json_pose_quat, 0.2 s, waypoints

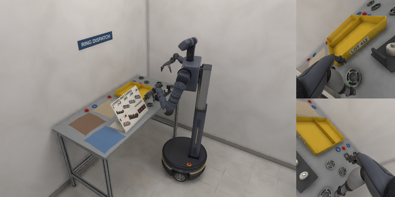R 359 -438 232, 0 0 -100, 100 0 0, 96, tips 15 -12 123, 21 106 124, 4 106 125, -13 107 122, -28 104 102. L 429 8 67, 0 0 -100, -94 34 0, 84, tips 15 3 125, 24 -96 125, 6 -97 125, -9 -40 66, -22 -40 60. Base. Camera -130 1869 1246, 26 -82 -51, -95 -30 0
{"right": {"position": [0.359, -0.438, 0.232], "rotation": [0.000, -0.707, -0.707, 0.000], "gripper": 0.096, "thumb": [0.015, -0.012, 0.123], "index": [0.021, 0.106, 0.124], "middle": [0.004, 0.106, 0.125], "ring": [-0.013, 0.107, 0.122], "little": [-0.028, 0.104, 0.102]}, "left": {"position": [0.429, 0.008, 0.067], "rotation": [0.001, 0.575, -0.818, 0.000], "gripper": 0.084, "thumb": [0.015, 0.003, 0.125], "index": [0.024, -0.096, 0.125], "middle": [0.006, -0.097, 0.125], "ring": [-0.009, -0.040, 0.066], "little": [-0.022, -0.040, 0.060]}, "base": [0.000, 0.000, 0.000]}

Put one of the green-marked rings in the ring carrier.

{"left": {"position": [0.429, 0.009, 0.056], "thumb": [0.015, 0.002, 0.124], "middle": [0.006, -0.096, 0.125], "ring": [-0.010, -0.040, 0.066], "little": [-0.022, -0.040, 0.059]}}
